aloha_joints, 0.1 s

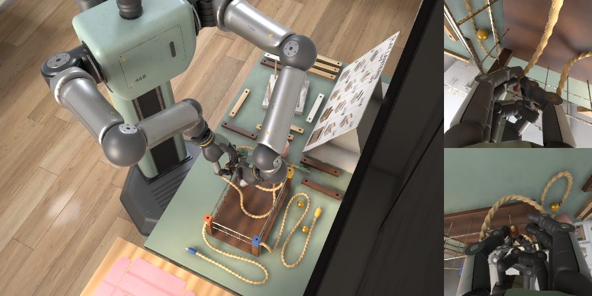R joints 104 1 -121 125 -50 -34 89, 394 80 87, 37 32 -87, -48 87 11, 26, tips 0 -23 145, 23 24 147, 0 21 146, -23 -21 97. L joints 100 14 -126 84 -68 48 -77, 431 94 91, -58 -8 -81, 52 -80 -30, 2, tips 0 12 146, 23 -2 142, 0 -8 146, -23 22 98. Torso joints 719. Base. Camera 1058 -305 1442, -46 25 -85, 55 83 -6
[1.746, 0.244, -2.196, 1.464, -1.185, 0.833, -1.339, 0.01, 0.000, 0.012, 0.146, 0.023, -0.002, 0.142, 0.000, -0.008, 0.146, -0.023, 0.022, 0.098, 1.811, 0.020, -2.104, 2.186, -0.880, -0.593, 1.556, 0.21, 0.000, -0.023, 0.145, 0.023, 0.024, 0.147, 0.000, 0.021, 0.146, -0.023, -0.021, 0.097, 0.719, 0.000, 0.000, 0.000]

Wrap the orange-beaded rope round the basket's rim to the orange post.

[1.746, 0.242, -2.197, 1.463, -1.186, 0.834, -1.341, 0.00, 0.000, 0.009, 0.145, 0.023, -0.001, 0.142, 0.000, -0.004, 0.145, -0.023, 0.022, 0.098, 1.811, 0.019, -2.103, 2.184, -0.881, -0.591, 1.559, 0.21, 0.000, -0.024, 0.145, 0.023, 0.025, 0.147, 0.000, 0.021, 0.146, -0.023, -0.021, 0.098, 0.719, 0.000, 0.000, 0.000]
